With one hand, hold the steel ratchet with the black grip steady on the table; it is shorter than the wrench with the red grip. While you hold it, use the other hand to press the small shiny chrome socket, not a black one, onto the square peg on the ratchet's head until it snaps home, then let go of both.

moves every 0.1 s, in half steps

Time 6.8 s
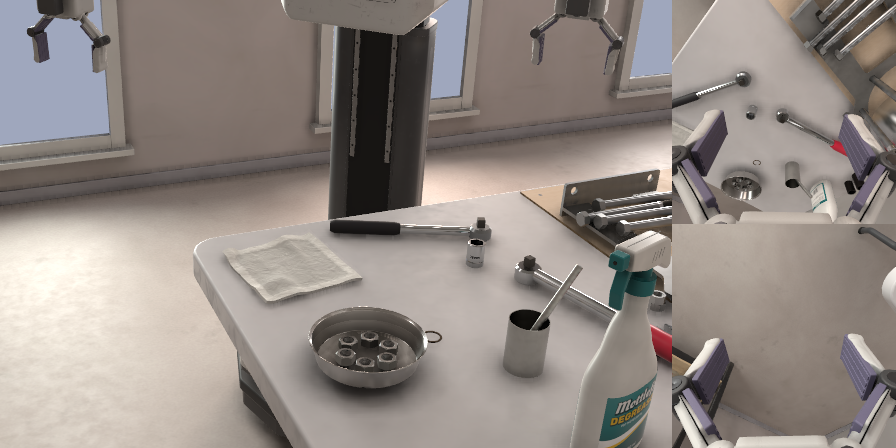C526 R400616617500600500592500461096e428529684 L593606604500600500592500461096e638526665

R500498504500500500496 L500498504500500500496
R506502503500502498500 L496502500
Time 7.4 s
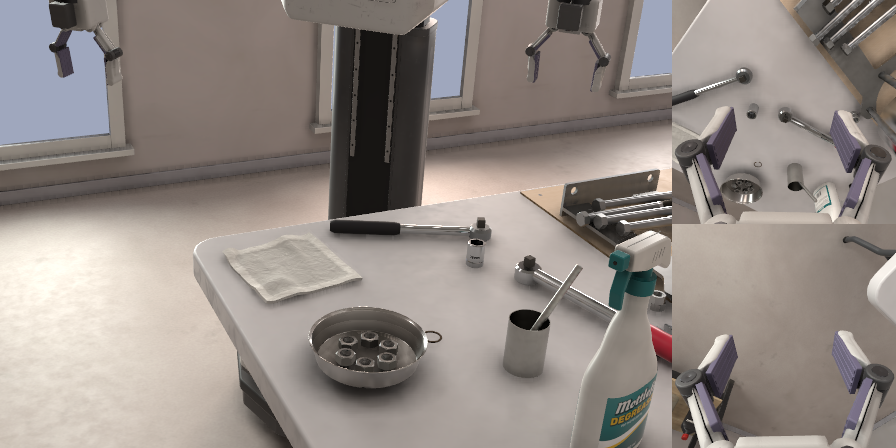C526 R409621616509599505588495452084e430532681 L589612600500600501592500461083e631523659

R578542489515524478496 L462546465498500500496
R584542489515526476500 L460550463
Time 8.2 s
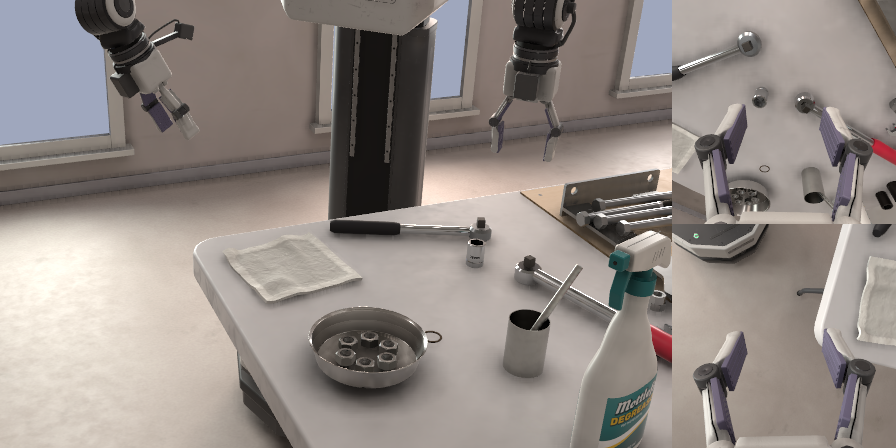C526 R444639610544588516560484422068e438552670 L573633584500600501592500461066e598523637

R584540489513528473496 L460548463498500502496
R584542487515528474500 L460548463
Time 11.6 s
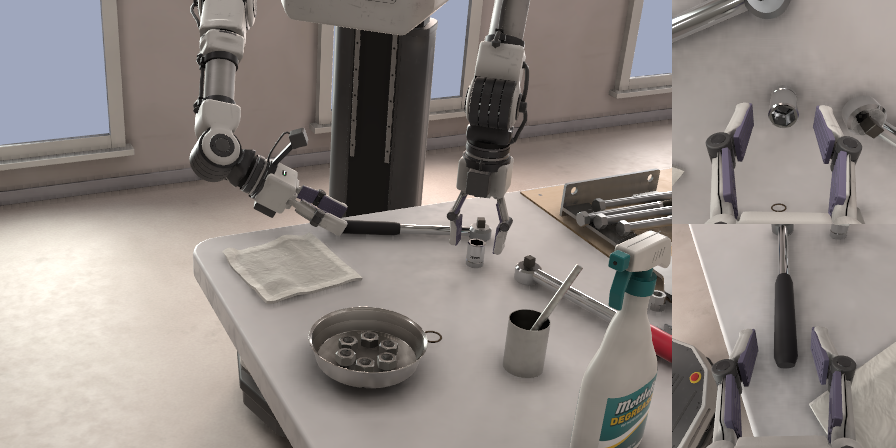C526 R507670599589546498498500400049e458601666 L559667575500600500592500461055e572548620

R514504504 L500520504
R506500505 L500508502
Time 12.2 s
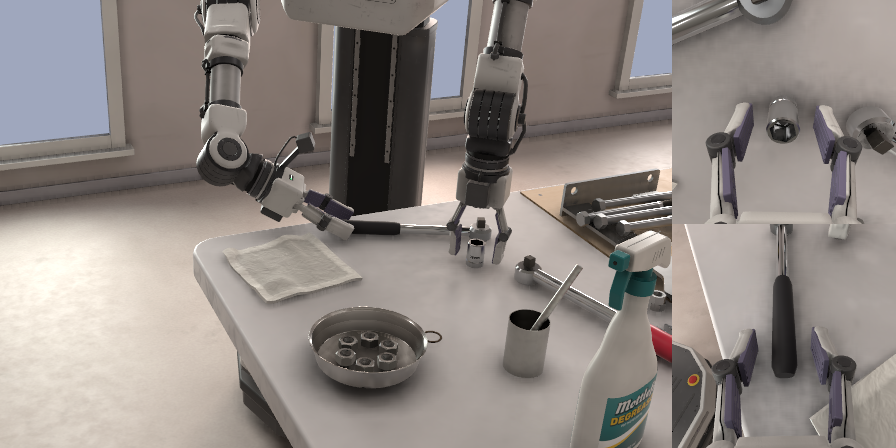C526 R509672599589546498498500400049e459603667 L559670575500600500592500461055e571551620

R499496506500500500460 L498496502500500500460
R499496506500500500464 L500498502500500500460
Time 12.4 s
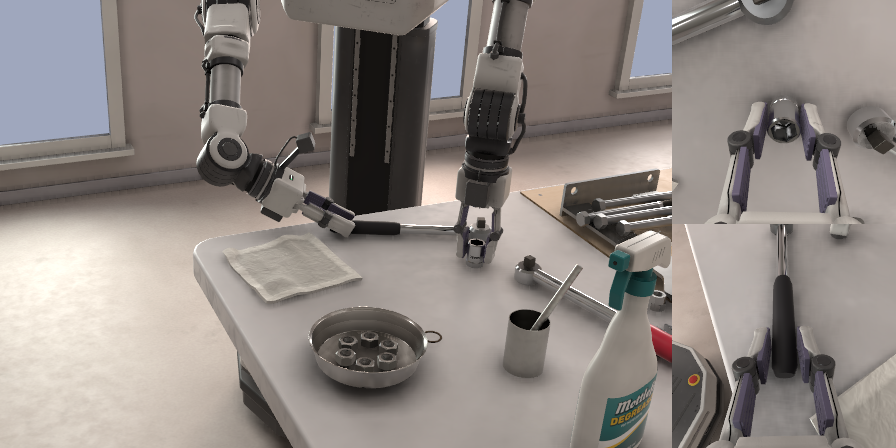C526 R509672599589546498498500400022e459603667 L559670575500600500592500461026e571551620

L500498502500500500490
L500498504500500500490
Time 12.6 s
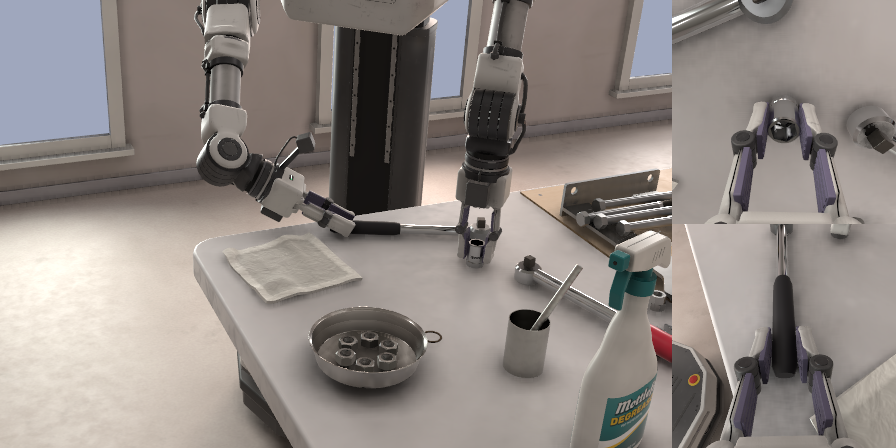C526 R509672599589546498498500400022e459603667 L559670575500600500592500461026e571551620

L500494504500502500490
L499484506500504500500
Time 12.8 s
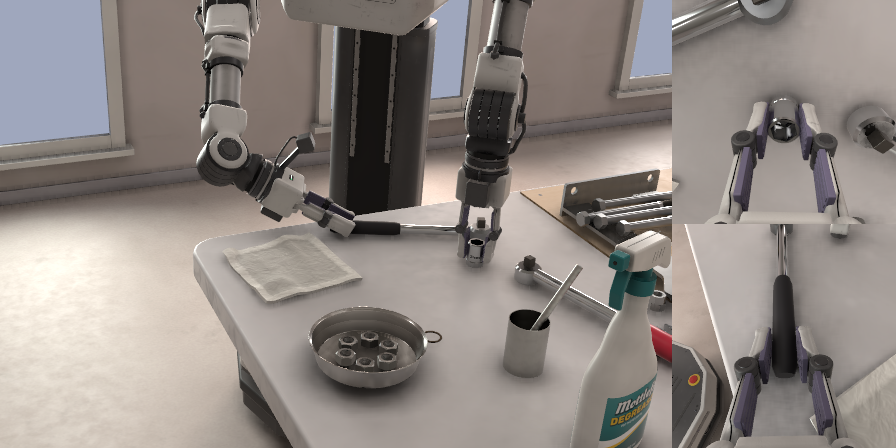C526 R509672599589546498498501400022e459603667 L559670576500600500592500461026e571551620

L501470510500510500500
L502452518500516500500
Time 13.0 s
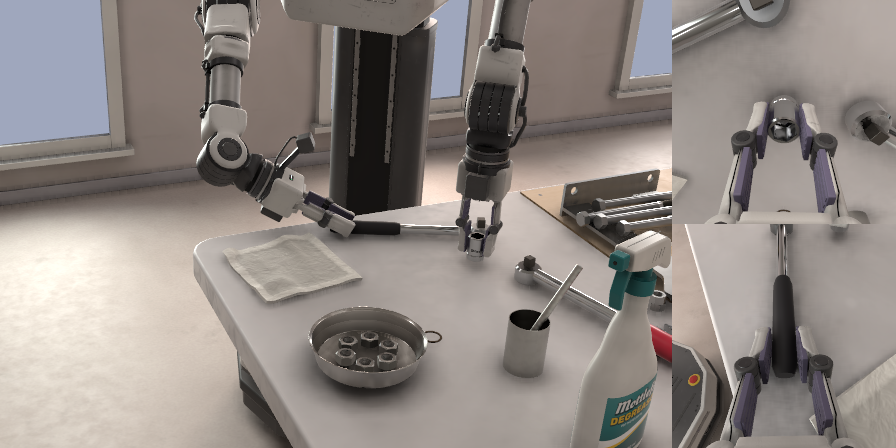C526 R509672599589546498498501400022e459603667 L559666576500600500590500457026e572548620

L505440529500524500500
L507446547500530500500
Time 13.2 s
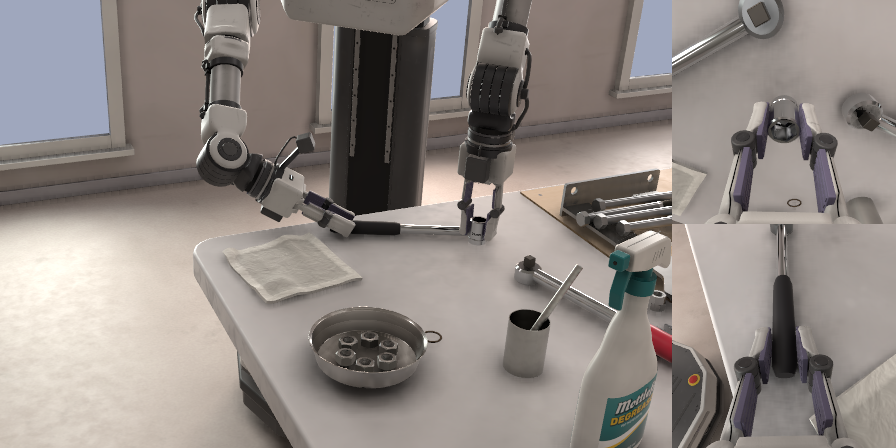C526 R509672599589546498498500400022e459603667 L560660579499600500586500449026e574543623

L509458563500532498500
L512472574500534498500
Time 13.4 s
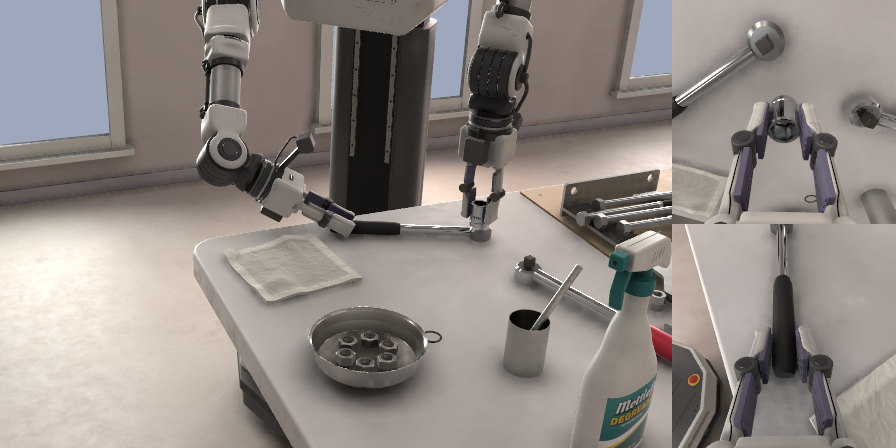C526 R509672599589546498498500400022e459603667 L561657586500600499579500439026e578537625

L512482572502532500500
L510490557502524500500
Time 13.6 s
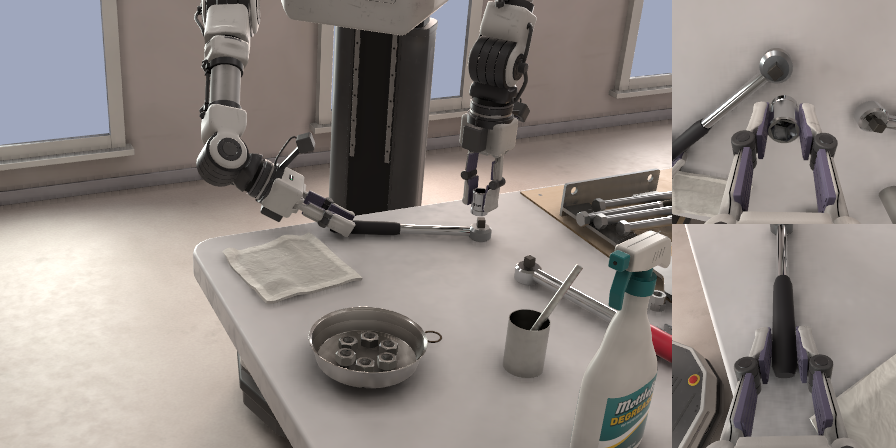C526 R509672599589546498498500400022e459603667 L562656593499600500572500431026e581533627

L506494537500514500500
L502496518500506498500
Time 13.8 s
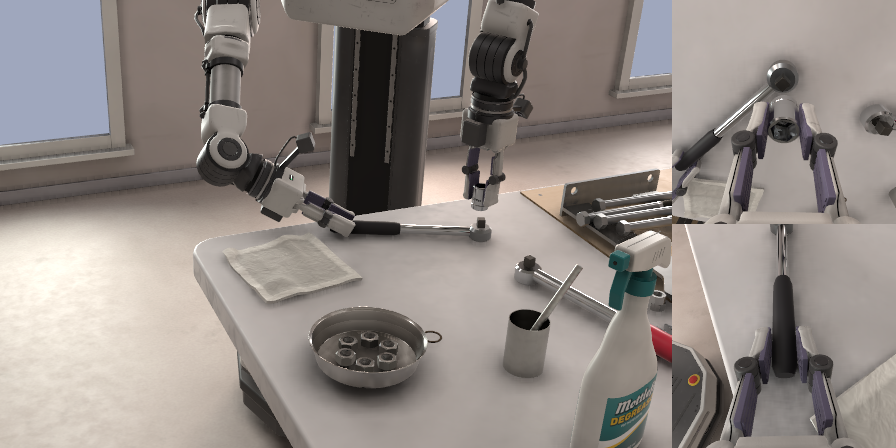C526 R509672599589546498498500400022e459603667 L563655596499600500569500428026e583532628

hold
hold
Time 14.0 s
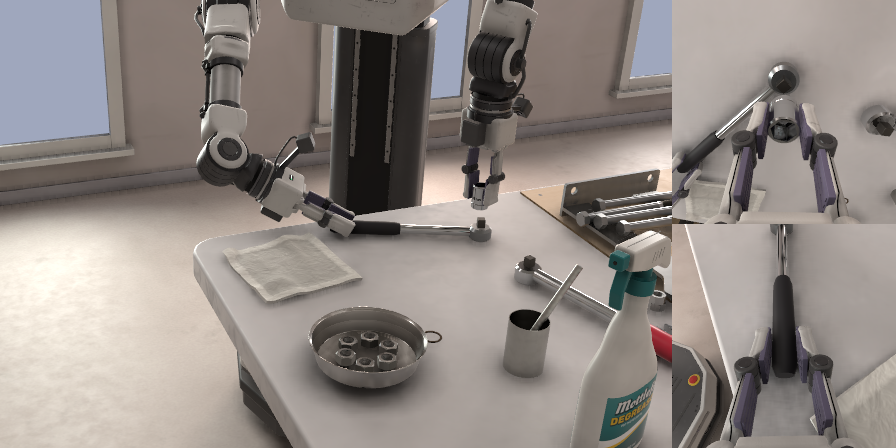C526 R509672599589546498498500400022e459603667 L562655596500600500569500428026e583531629

hold
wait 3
R499496508
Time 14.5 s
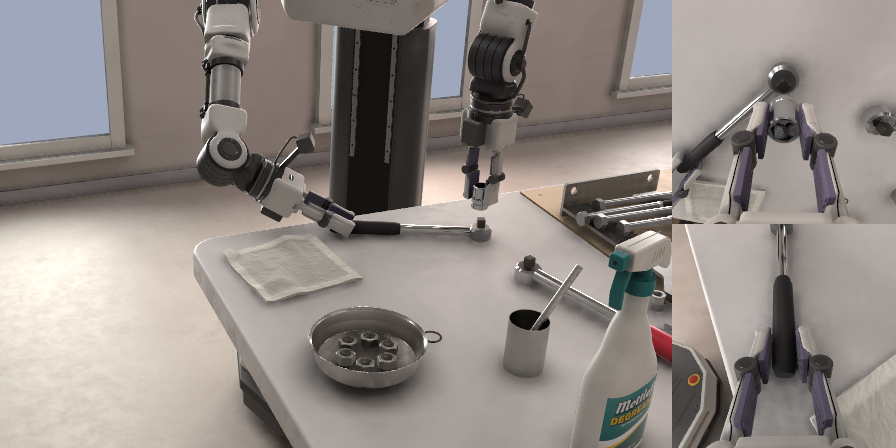C526 R509672599589546498498500400022e459603667 L562655596500600500569500428026e583531629

hold
hold
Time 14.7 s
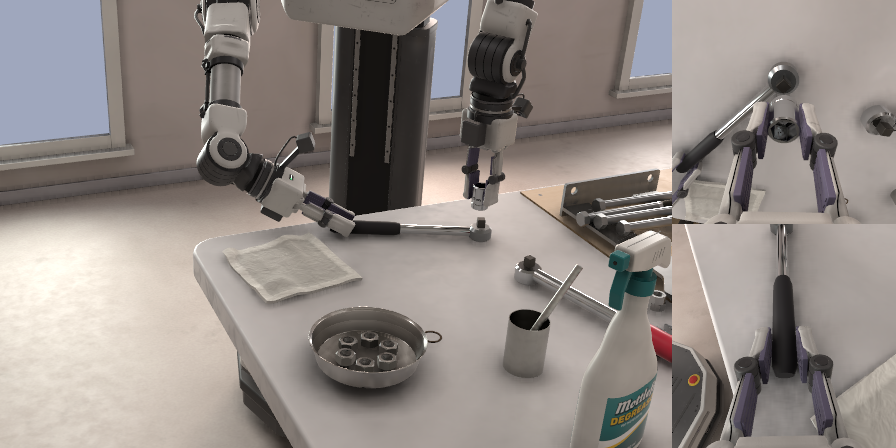C526 R509672599589546498497500400022e459602667 L562655596500600500569500428026e583531629

hold
L501500506
L503504506502500498500
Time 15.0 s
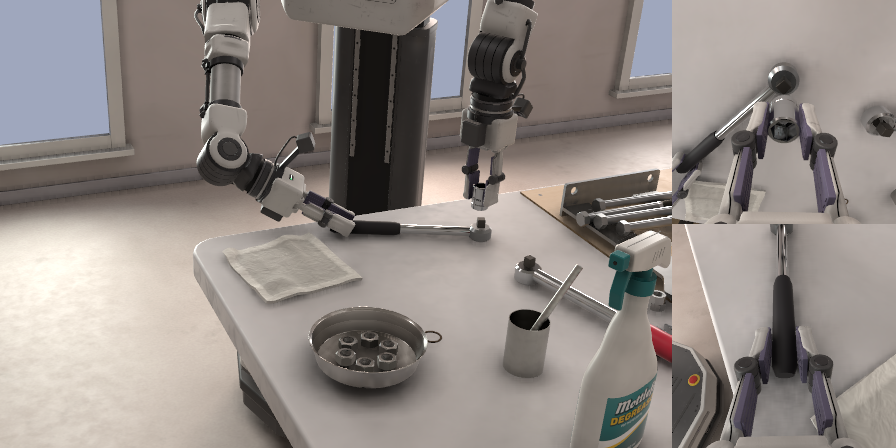C526 R509672599589546498497500400022e459602667 L563656596500600500569500428026e583531628

L503508508504500496500
L503508506505500494500
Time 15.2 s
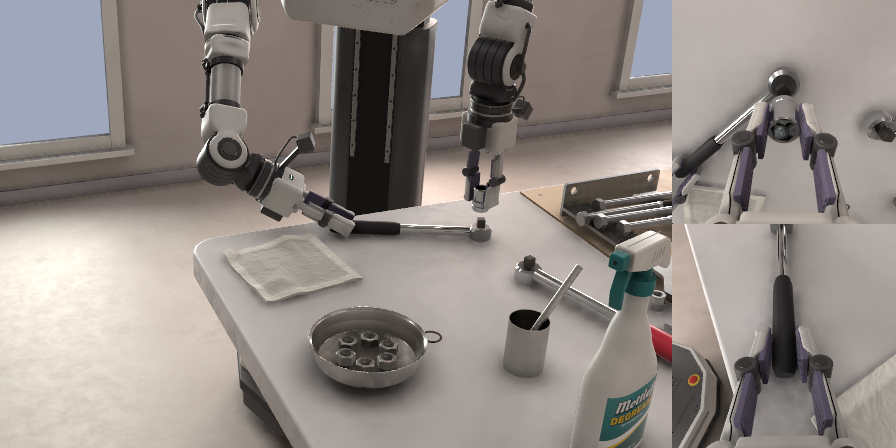C526 R509672599589546498497500400022e459602667 L563657597502600502569500428026e582532628

L503508506
L503508506502500496500
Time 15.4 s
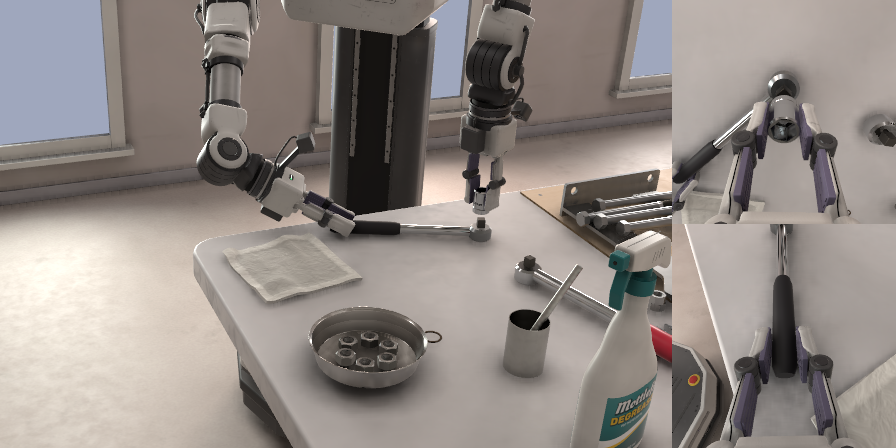C526 R509672599589546498497500400022e459602667 L563658597503600503569500428026e581533627

L501510508502500496500
L501510506502500496500
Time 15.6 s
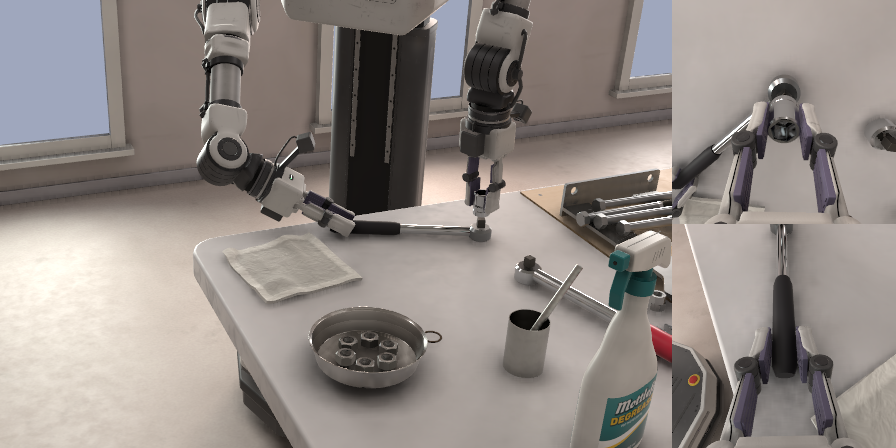C526 R509672599589546498497500400022e459602667 L564659597504600504569500428026e580534627

L500508504
L500508502
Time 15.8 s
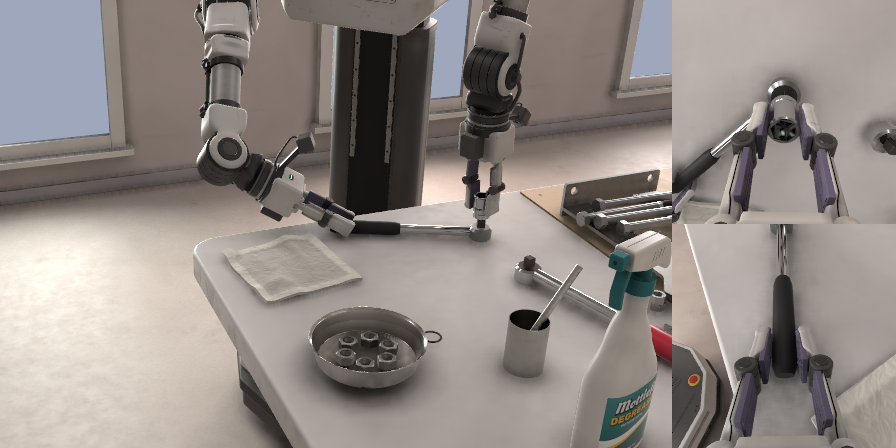C526 R509672599589546498497500400022e459602667 L564660597505600505569500428026e579535626

L500508504
L502506504
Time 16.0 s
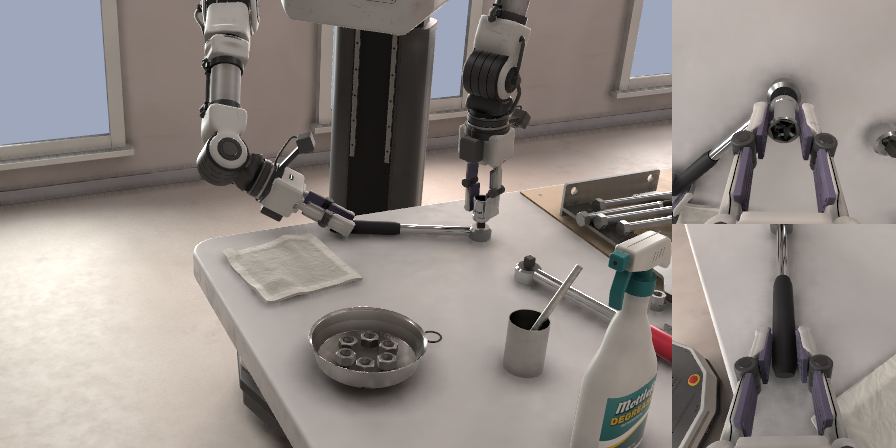C526 R509672599589546498497500400022e459602667 L564661597505600505569500428026e579536626

L501500506
L503500506
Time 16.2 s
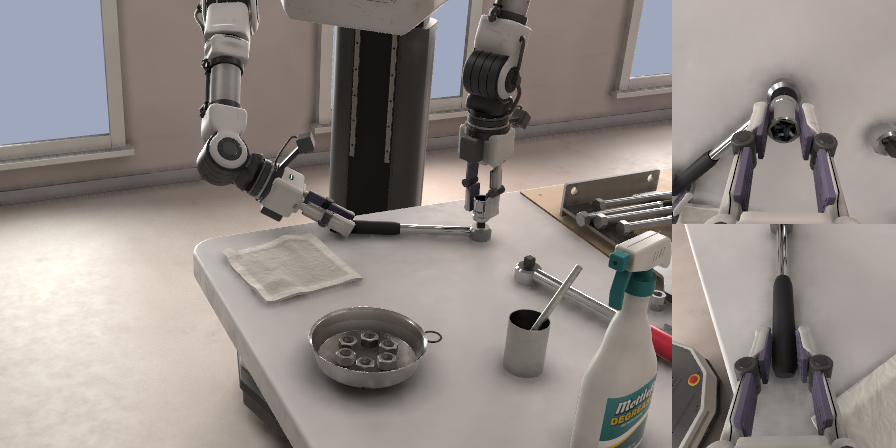C526 R509672599589546498497500400022e459602667 L564661597505600504569500428026e579536626

L505500509
hold
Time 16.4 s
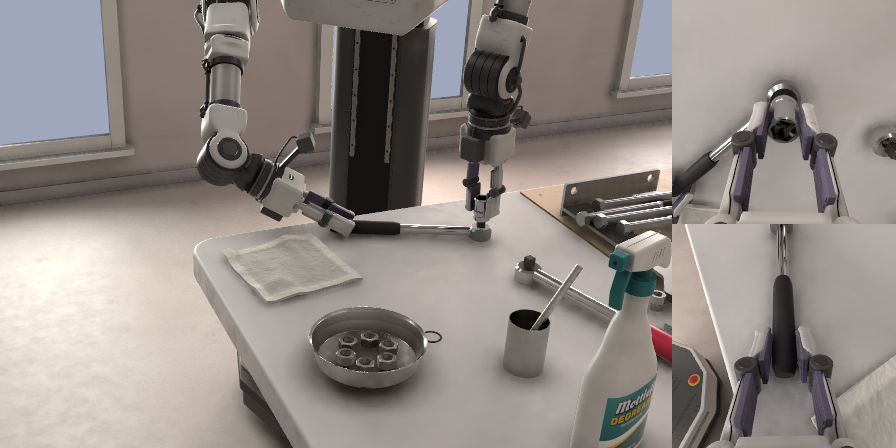C526 R509672599589546498498500400022e459602667 L564662598505600504569500428026e580536626

L503500506500500502500
L503498506498500504500
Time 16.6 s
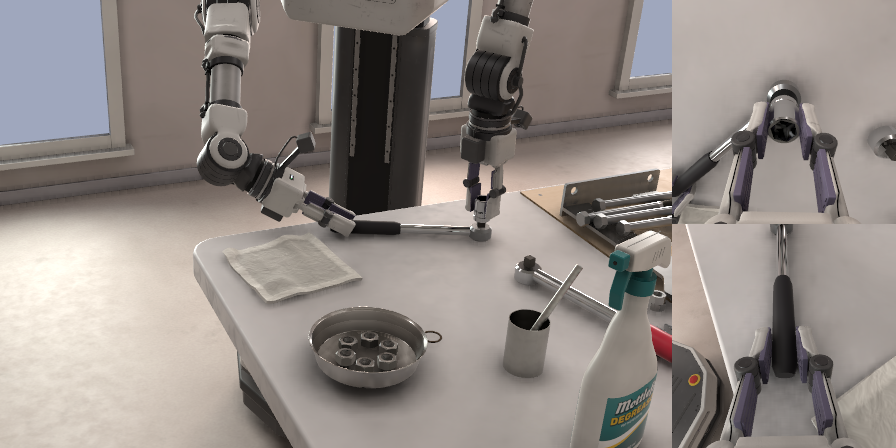C526 R509672599589546498498500400022e459602667 L564662598503600504569501428026e580536626

L505498507493500505500
L503498506494500503500
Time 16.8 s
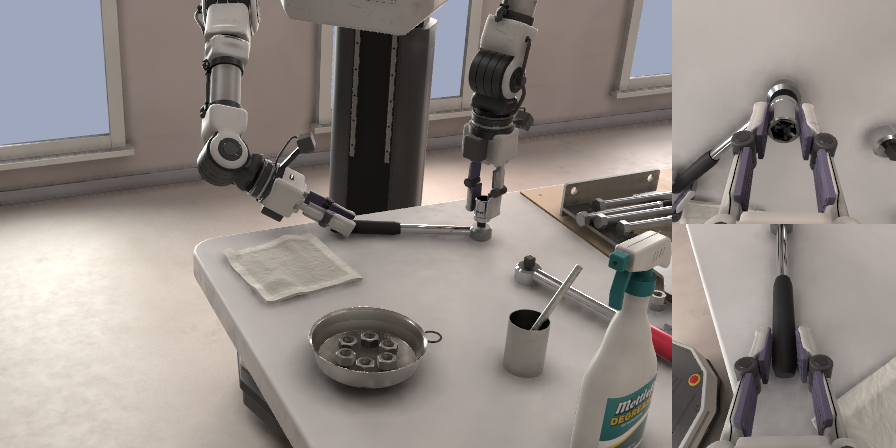C526 R509672600589546498498500400022e459603667 L565662598501600501569500428026e583536626

L504500504496500504500
L502502502
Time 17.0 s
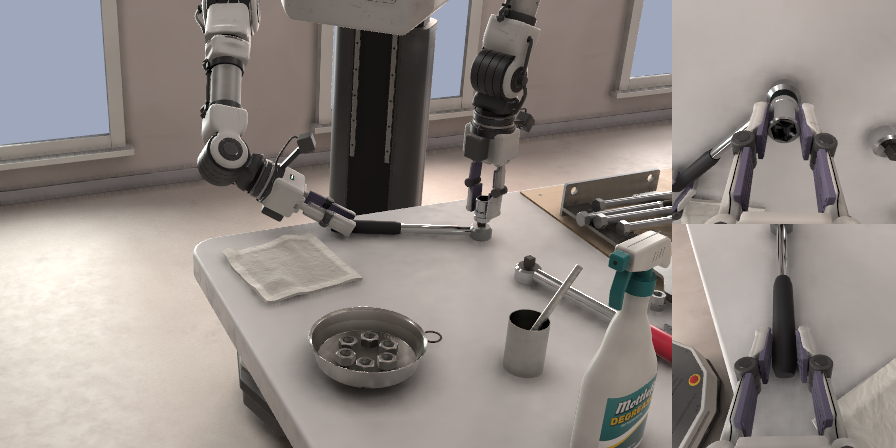C526 R509672600589546498498500400022e459603667 L565662598500600500569501428026e584536626

L500504502
L500506502
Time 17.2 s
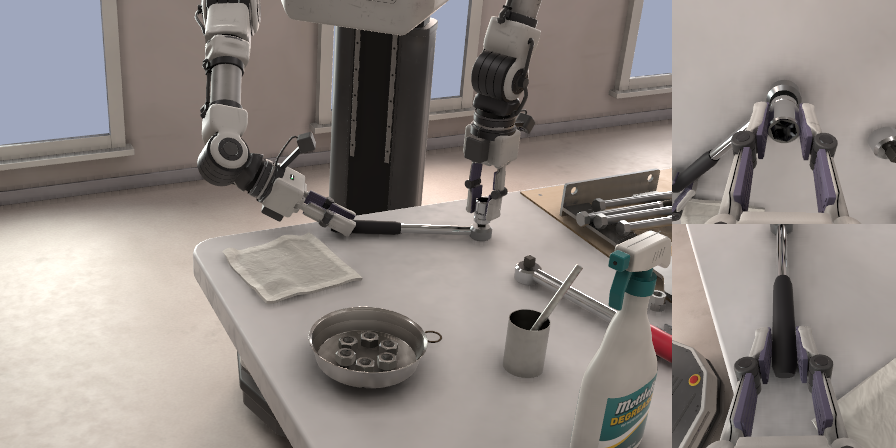C526 R509672600589546498498500400022e459603667 L565663598500600501569501428026e584537626

L500506502
L500508502
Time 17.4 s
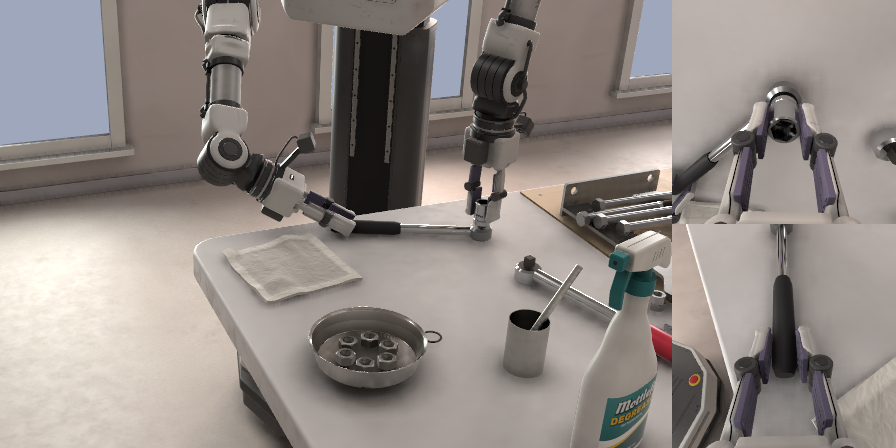C526 R509672600589546498498501400022e459603667 L565664598500600501569501428026e583537626

L500508502
L500508502
